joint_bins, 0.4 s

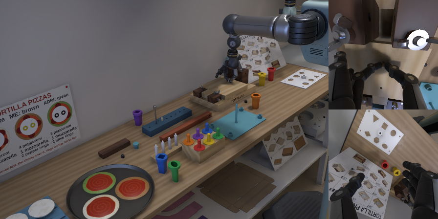R joints 135 57 -131 113 -80 20 10, 473 -354 320, 0 0 -100, -64 77 0, 90, tips 0 -54 145, 23 53 146, 0 53 146, -23 53 147. L joints 87 4 -110 66 -69 -1 152, 609 21 95, 10 3 -99, -99 2 -10, 3, tips 0 12 145, 23 -89 140, 0 -9 147, -23 -79 145. Torso joints 871. Base. Camera -619 1546 949, 68 -56 -47, -66 -74 -8

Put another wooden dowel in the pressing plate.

128 128 128 128 128 128 128 182 128 128 128 128 128 128 128 128 128 128 128 128 127 128 128 127 129 128 127 0 128 128 128 128 128 128 128 128 128 128 128 128 128 128 128 128
